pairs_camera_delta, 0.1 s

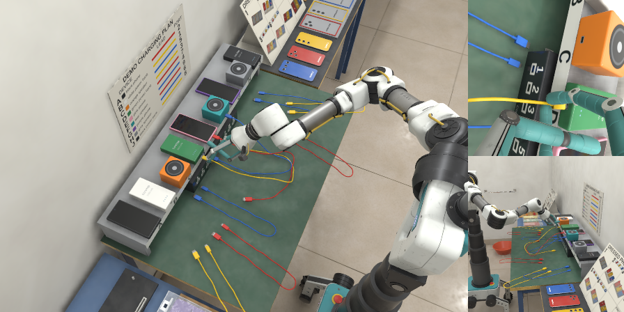R -74 16 1502, -64 43 63, -62 -78 -9, 33, tips 0 53 154, 7 3 198, -7 4 198. Base. Camera 1385, -1 -55 -83

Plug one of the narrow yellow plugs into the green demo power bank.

position x=+0 y=+0 z=-1 rotation rx=-0.5 ry=-0.2 rz=+0.1 grip=-15 thumb thumb_x=+0 thumb_y=+0 thumb_z=+0 index index_x=-9 index_y=+0 index_z=-3 middle middle_x=+10 middle_y=-1 middle_z=-3 | base forward=+0 left=+0 turn_left=+0.0
